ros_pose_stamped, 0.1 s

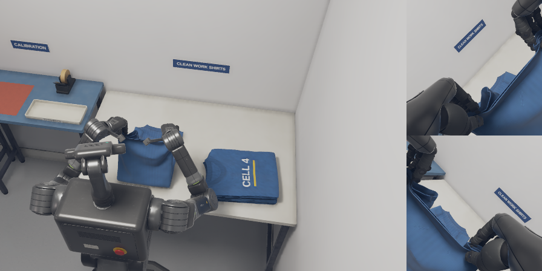R 472 -104 1069, 20 7 -98, 93 29 21, 2, tips 15 37 125, 21 53 126, 4 54 126, -12 45 120, -28 49 110. L 473 91 1068, 19 -7 -98, -93 31 -21, 0, tips 15 -37 125, 20 -52 126, 3 -51 126, -13 -48 122, -28 -49 110. Base. Camera -647 -371 2444, 65 6 -76, 14 -99 4
right_pose: {position: {x: 0.4719, y: -0.1039, z: 1.0686}, orientation: {x: 0.588, y: 0.802, z: 0.085, w: 0.060}}
right_gripper: {position: 0.0016}
right_thumb: {thumb_x: 0.0151, thumb_y: 0.0372, thumb_z: 0.1254}
right_index: {index_x: 0.0210, index_y: 0.0532, index_z: 0.1265}
right_middle: {middle_x: 0.0043, middle_y: 0.0542, middle_z: 0.1260}
right_ring: {ring_x: -0.0117, ring_y: 0.0449, ring_z: 0.1201}
right_little: {little_x: -0.0279, little_y: 0.0495, little_z: 0.1096}
left_pose: {position: {x: 0.4733, y: 0.0907, z: 1.0676}, orientation: {x: -0.583, y: 0.806, z: -0.084, w: 0.060}}
left_gripper: {position: 0.0000}
left_thumb: {thumb_x: 0.0148, thumb_y: -0.0373, thumb_z: 0.1255}
left_index: {index_x: 0.0205, index_y: -0.0523, index_z: 0.1262}
left_middle: {middle_x: 0.0031, middle_y: -0.0513, middle_z: 0.1263}
left_ring: {ring_x: -0.0129, ring_y: -0.0477, ring_z: 0.1223}
left_little: {little_x: -0.0278, little_y: -0.0494, little_z: 0.1095}
base: {forward: 0.0000, left: 0.0000, turn_left: 0.000}

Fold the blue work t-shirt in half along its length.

right_pose: {position: {x: 0.4726, y: -0.1041, z: 1.0683}, orientation: {x: 0.588, y: 0.802, z: 0.085, w: 0.060}}
right_gripper: {position: 0.0000}
right_thumb: {thumb_x: 0.0191, thumb_y: 0.0724, thumb_z: 0.1078}
right_index: {index_x: 0.0192, index_y: 0.0326, index_z: 0.1175}
right_middle: {middle_x: 0.0048, middle_y: 0.0430, middle_z: 0.1204}
right_ring: {ring_x: -0.0115, ring_y: 0.0441, ring_z: 0.1197}
left_pose: {position: {x: 0.4741, y: 0.0908, z: 1.0674}, orientation: {x: -0.583, y: 0.806, z: -0.084, w: 0.060}}
left_thumb: {thumb_x: 0.0195, thumb_y: -0.0727, thumb_z: 0.1086}
left_index: {index_x: 0.0192, index_y: -0.0304, index_z: 0.1162}
left_middle: {middle_x: 0.0046, middle_y: -0.0411, middle_z: 0.1202}
left_ring: {ring_x: -0.0127, ring_y: -0.0478, ring_z: 0.1220}
left_little: {little_x: -0.0278, little_y: -0.0493, little_z: 0.1095}
base: {forward: 0.0490, left: 0.0000, turn_left: -0.001}
